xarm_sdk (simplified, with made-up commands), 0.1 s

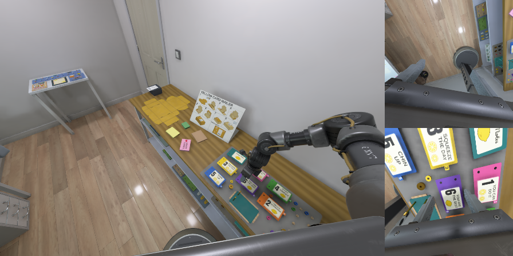R 408 -360 89, -1 0 -100, 55 -84 -1, 71. L 348 467 570, 0 0 -100, 0 -100 0, 110. Base. Head -7 46. Camera 130 -11 819, 69 -9 -72, -12 -99 0
right.set_servo_cartesian([408.4, -360.2, 89.4, -179.6, 0.2, 33.1])
right.set_gripper_position(549)
left.set_servo_cartesian([348.1, 467.2, 570.4, 180.0, 0.0, 0.0])
left.set_gripper_position(850)
base.move(0.0, 0.0, 0.0)
head.move(-7.1, 45.9)

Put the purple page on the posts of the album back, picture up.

right.set_servo_cartesian([408.2, -362.2, 62.3, -179.7, 0.0, 33.1])
left.set_servo_cartesian([348.7, 467.9, 569.9, 180.0, 0.0, 0.0])
base.move(0.2, 0.0, 0.0)
